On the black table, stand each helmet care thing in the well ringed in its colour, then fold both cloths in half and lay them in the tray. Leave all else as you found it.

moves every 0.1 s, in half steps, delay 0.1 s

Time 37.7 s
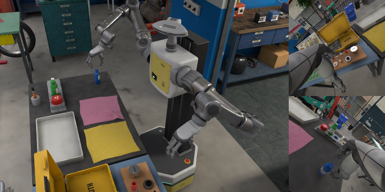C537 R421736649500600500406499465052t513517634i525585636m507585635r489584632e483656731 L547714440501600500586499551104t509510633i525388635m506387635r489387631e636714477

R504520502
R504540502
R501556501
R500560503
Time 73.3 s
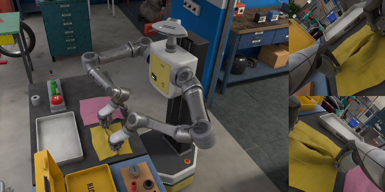C537 R452768527501600500406501465000t518545632i518562634m507548568r488547560e423702604 L471768483500600500595500530000t517458633i518442634m507451568r489454560e573701451

R503452500t501513495 L500450506t502483494
R501448501t501513495 L501448504t501483494
R501452501t501513495 L500450503t501483494
R501464501t501513495 L501464504t502483494i502516493
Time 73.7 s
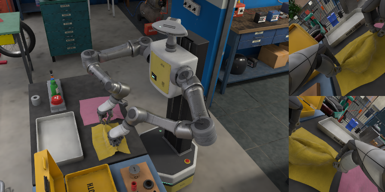C537 R452760527501600500406501465000t518545632i518562634m507548568r488547560e422697604 L471760484500600499595500530000t517458633i519442634m507451568r489454560e574696451

Rt501513495 L500482503t502483493
Rt501513495 Lt501483493
Rt501513495 Lt502483494
Rt501513495 Lt501483494
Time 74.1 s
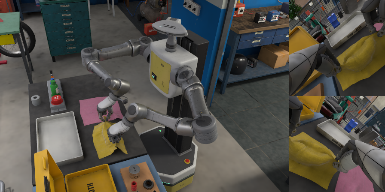C537 R452755527501600500406501465000t518545632i518562634m507548568r488547560e422695604 L471755484500600500595500530000t517457633i520442635m507451568r489454560e574693451

Rt501513495 Lt501483494
Rt501513495 L501498504t502483494i501517493
Rt501513495 Lt502483493
Rt501513495i502484494 Lt501483493
Rt501513495 L500498503t501483493i499518492
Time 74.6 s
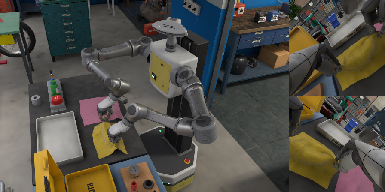C537 R452755527501600500406501465000t518545632i518562634m507548568r488547560e422695604 L471755484500600500595500530000t517457634i522442635m507451568r489454560e574694451

Rt501513495 Lt501483493
Rt501514495 Lt502482493
Rt501514495 Lt501482493
R498496504t501514495 L498496504t501482493
R491476508t501514494 L491476508t501482493
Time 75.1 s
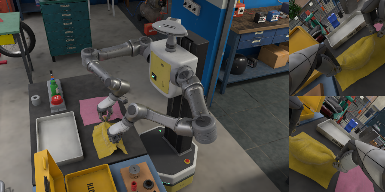C537 R452755527501600500406501465000t518545633i518561634m507548568r488547560e422695604 L471755484500600500595500530000t517458634i518442635m507451568r489454560e574694451

R479450513t501514494i503483493 L479450513t501482493
R463428522t501514494 L462428520t501482493e452468503
R449420530t501514494 L446420529500498500500t501482493e433466503
R430434541t501514494 L424434538500496500500t501482493
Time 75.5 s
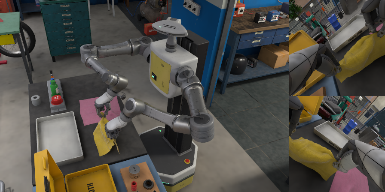C537 R448747529501600500406501465000t518545633i518562635m507548568r488547560e420689608 L466747486500600500595500530000t517458634i518442635m507451568r489454560e569690451

R417456545t501514494 L410456543500494500500t502482493
R408486541500500503500t501514494 L399486536500494500500t502482493
R405504528t501514494 L395504526500496500500t502482493
R406520511t501514494e487524546 L400520508500496500500t502482493
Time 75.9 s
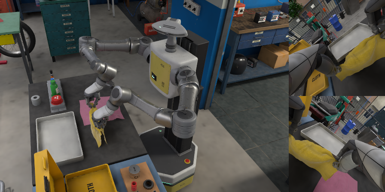C537 R431737537500600500406500465000t518545633i518561634m507548568r488547560e416683624 L448737494501600500594499533000t517458634i518442635m507451568r489454560e548688453

R408528493t501514494 L406530490t502482493
R412536479t501514494 L412538476t502482493e436528522
R415536471t501514494 L415540471t502482493e441526523
R418536468t501514494 L418538468498500504500t502482493
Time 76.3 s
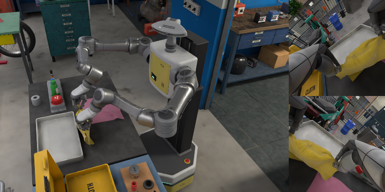C537 R409744536500600501406501465000t518545633i518561634m507548568r488547560e414689630 L426744492502600501594498535000t517458634i518442635m507451568r489454560e527694460

R421534468t501514494 L421536468t502482493
R424532471t501514494 L425532467t502482493
R428530473t501514494 L428530470t502482493
R429528472t501514494 L429530472t502482493
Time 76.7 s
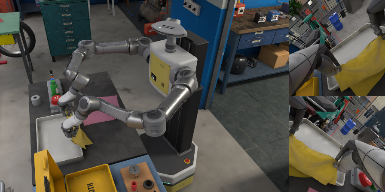C537 R394751530500600501406501465000t518545632i518561634m507548568r488547560e414693627 L411751487501600501594499535000t517458634i518442635m507451568r489454560e519698464

R432528472t501514494 L429530472t502482493e444520542
R434528473t501514494 L434530471t502482493e443518545
R441530475t501514494 L438530472t502482493
R449532479t501515494 L448532477t502482493
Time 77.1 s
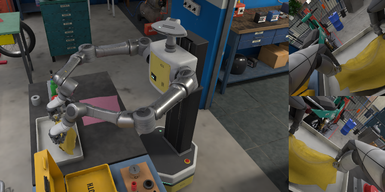C537 R377757524500600501406501465000t518545632i518561634m507548568r488547560e416698619 L394758481501600501594498535000t517458634i518442635m507451568r489454560e505703475

R456530480t501515494 L456532480t502482493
R463528482t501514494 L464530481t502482493
R471526486t501514494 L471528483t502482493
R485518492t501515494 L484518491t502482493
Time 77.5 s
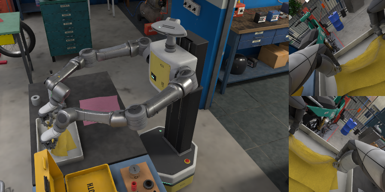C537 R368764520500600500406501465000t518545632i518561634m507548568r488547560e419702612 L384764477501600501594499535000t517458634i518442635m507451568r489454560e497707483

Rt501515494 Lt502482493
Rt501514494 L504500499t502482493
Rt501514494 Lt502482493
Rt501515494 Lt502482493
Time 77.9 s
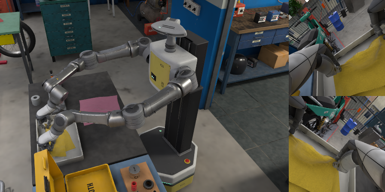C537 R366766520500600500406500465000t518545632i518561634m507548568r488547560e419703611 L382766476500600501594499535000t517458634i518442635m507451568r489454560e496708484

Rt501515494 L501498501t502482493
R503498500t501514494 Lt502482493
R503498497t501514494 Lt502482493
Rt501515494 Lt502482493
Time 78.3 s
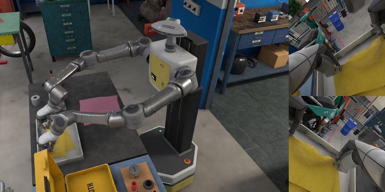C537 R366766519500600500406500465000t518545632i518561634m507548568r488547560e419703611 L382766476500600501594500535000t517458634i518442635m507451568r489454560e496708485

Rt501515494 Lt502482493
R503496503t501514494 Lt502482493
Rt501514494 Lt502482493
Rt501515494 L508498503t502482493
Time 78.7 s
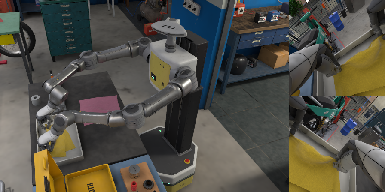C537 R366766519500600500406500465000t518545632i518561634m507548568r488547560e419703611 L382766476500600501594500535000t517458634i518442635m507451568r489454560e496708485

Rt501515494 L518500508t502482493
Rt501514494 L526500511t502482493
Rt501514494 L529500512t502482493
Rt501515494 L529502514t502482493
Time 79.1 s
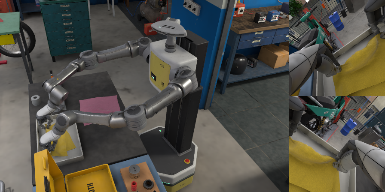C537 R366766519500600500406500465000t518545632i518561634m507548568r488547560e419703611 L385766477500600500594500535000t517458634i518442635m507451568r489454560e499708482

Rt501515494 L529502514t502482493e518500484
Rt501515494 L523500511t502482493
Rt501514494 L512498505t502482493
Rt501514494 Lt502482493
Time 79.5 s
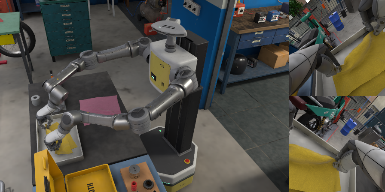C537 R366766519500600500406500465000t518545632i518561634m507548568r488547560e420703611 L390767479500600500594500535000t517458634i518442635m507451568r489454560e503708477

Rt501515494 Lt502482493
Rt501515494 Lt502482493
Rt501514494 L507496505t502482493
Rt501514494 L515494511t502482493
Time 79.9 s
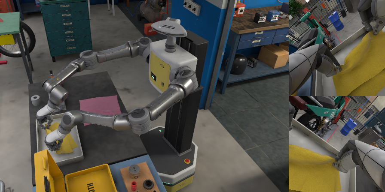C537 R366766519500600500406500465000t518545632i518561634m507548568r488547560e420703611 L390767480500600501594500535000t517458634i518442635m507451568r489454560e504708477

Rt501515494 L520492517t502482493
Rt501515494 L523492520t502482493
Rt501514494 L524494518t502482493
Rt501514494 L523496517t502482493
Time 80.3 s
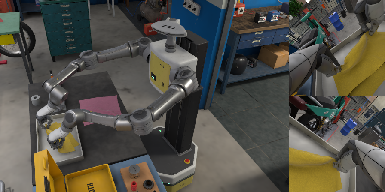C537 R366766519500600500406500465000t518545632i518561634m507548568r488547560e420703611 L394766483500600500594500535000t517458634i518442635m507451568r489454560e507708474

Rt501515494 L518496514t502482493
Rt501515494 L511498509t502482493
Rt501514494 Lt502482493
Rt501514494 Lt502482493
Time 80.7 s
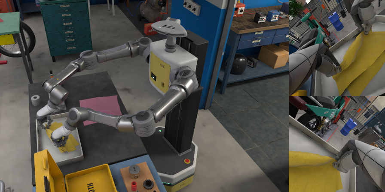C537 R366766519500600500406500465000t518545632i518561634m507548568r488547560e420703611 L397766485500600500594500535000t517458634i518442635m507451568r489454560e508708472

Rt501515494 Lt502482493
Rt501515494 Lt502482493
Rt501514494 Lt502482493
Rt501514494 L495498497t502482493
Rt501515494 L488502492t502482493
Rt501515494 L485506492t502482493
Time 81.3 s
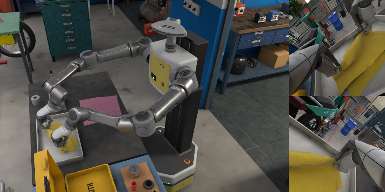C537 R366766519500600500406500465000t518545632i518561634m507548568r488547560e420703611 L396766484500600501594500535000t517458634i518442635m507451568r489454560e507708473

Rt501514494 L488508492t502482493
Rt501514494 L495506497t502482493
Rt501515494 L500500500t502482493
Rt501515494 L501498501t502482493
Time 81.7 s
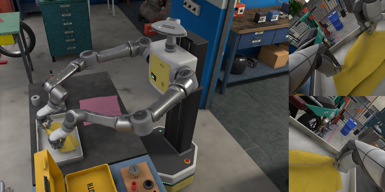C537 R366766519500600500406500465000t518545632i518561634m507548568r488547560e420703611 L394767483500600501594500535000t517458634i518442635m507451568r489454560e506709475

Rt501514494 Lt502482493
Rt501514494 Lt502482493
R501498501500496500500t501515494 L503498503500496500500t502482493
R503498503500488500500t501515494 L504498504500490500500t502482493
R503498503500480500500t501514494 L504498504499484501500t502482493e487500509
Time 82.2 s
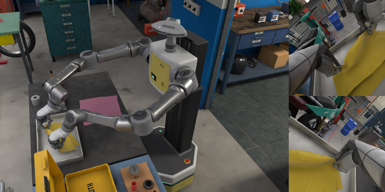C537 R366766519500600500407500463000t518545632i518561634m507548568r488547560e419703612 L394767483500600501593500537000t517458634i518442635m507451568r489454560e506709475

R501500504500476500500t501514494 L505498506499480501500t502482493
R501498504500474500500t501514494 L504496507500480500500t502482493
R501498504497474500500t501515494 L505498506499480499500t502482493
R503498503499474499500t501514494 L505498506499480499500t502482493
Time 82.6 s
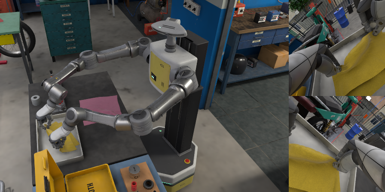C537 R366766519500600500415500447000t518545632i518561634m507548568r488547560e418705615 L394767484500600500587500549000t517458634i518442635m507451568r489454560e504709476

R503500503500474500500t501514494 L505498506500480500500t502482493
R501498501500474500500t501514494 L504498504500478500500t502482493
R501500504500476500500t501514495 L504498504500478500500t502482493
R501500504499476499500t501514495 L505496506500480500500t502482493
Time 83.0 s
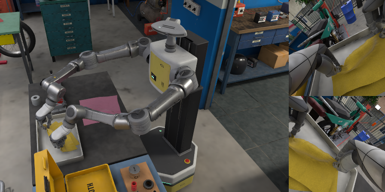C537 R366766519500600500427500432000t518545632i518561634m507548568r488547560e418708618 L395767484500600500578500562000t517458634i518442635m507451568r489454560e502710478

R501498504497478500500t501514494 L505496506500484500500t502482493
R501496501499484501500t501514494 L505498503499488501500t502482493
Rt501514494 Lt502482493
Rt501514494 L503498500499498499500t502482493
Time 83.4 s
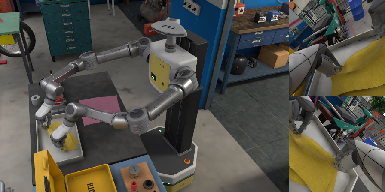C537 R366766520500600500436500423000t518545633i518561634m507548568r488547560e417709619 L396767485499600500571501570000t517458634i518442635m507451568r489454560e502710479

R503498503t501514494 L501498501t502482493
Rt501514494 Lt502482493
Rt501514494 Lt502482493
Rt501514494 Lt502482493
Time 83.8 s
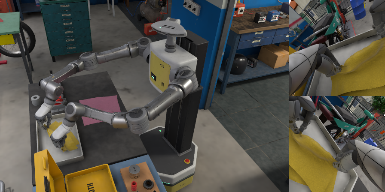C537 R366766520500600500436500423000t518545632i518561634m507548568r488547560e417710619 L395767485500600499571500570000t517458634i518442635m507451568r489454560e501710480

Rt501512495i502486494m500500501r500499501 Lt501485494i502515494m500501501r500500501
Rt499501499i500495498m500499505r501498504 Lt500496498i501504498m500502505r500501505
Rt498489501i499506500m500499510r501497507 Lt498508500i499491500m500502509r500503507
Rt497485502i498510501m500500507r500499506 Lt498512501i498486501m500501510r500501506
Rt497485502i498511502m500500504r500499506 Lt498513501i498486501m500500506r500501506
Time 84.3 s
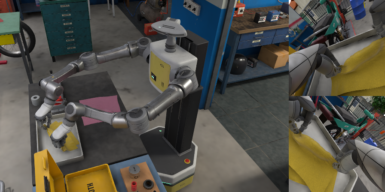C537 R366766520500600500436500423000t517540633i517564634m507547575r489544566e417710619 L395767485500600499571500570000t517461633i518438634m507453575r489456566e501710480

Rt499493501i499506501m500500502r500499505 Lt499507501i499493501r500501505
Ri500502500m500500502 Lt500502500m500500501r500501503
Rm500500502 Lm500500501
R503486500t500499500i500502500m500500502 L503486500t500502500i500498500
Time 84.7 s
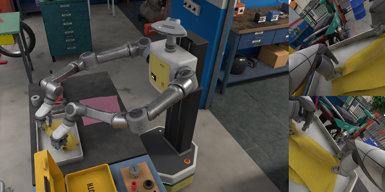C537 R366766520500600500436500423014t515529634i516572635m507547578r489543571e417710619 L395767485500600499571500570014t515471634i516428636m507453579r489457571e501710480

R503464500t499495500i500505500 L503464500t499506500i500495500
R504442502t499492500i500508500 L503440500t499509500i500491500e496464498
R504426502t499490500i500510500 L503426500t498510500i500490500
R511426509500504500500t498489500i499511500 L508428506500504500500t498511500i500489500
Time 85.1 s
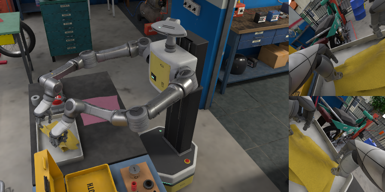C537 R366758520500600500436500423023t514523634i517578635m507547580r489543571e417706619 L395759485500600499571500570024t514477634i516421636m507453580r489457571e501706479

R523436525500514500500t498489500i499511500 L518436514500514500500t498511500i500489500
R537456542501524499500t498489499i500511500e487472543 L527450521500522500500t498511500i500489500
R548472554501530499500t498489499i500510500e487480554 L534470526501526499500t498511500i500489500
R546486552500530500500i501508500 L534486526501526499500
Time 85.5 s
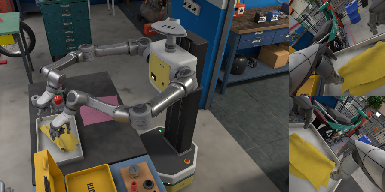C537 R372747527500600500426500433046t512508634i516594636m507547580r489543571e414697629 L400747489500600499580500560048t511493635i516405636m507453580r489457571e506699474

R537494542500526500500t499495500i500504500 L529494520500522500500
R524498524501516499500 L518494514500514500500t500501499
R512500511
R504500504
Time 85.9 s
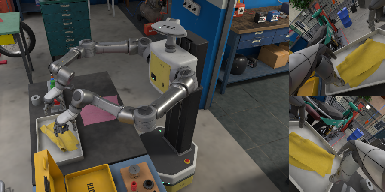C537 R378746533499600500418499443054t511503634i516598636m507547580r489543571e413695635 L404746492500600499586501551053t511497634i516401636m507453580r489457571e510699471

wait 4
L503498500
hold
hold
L503498500
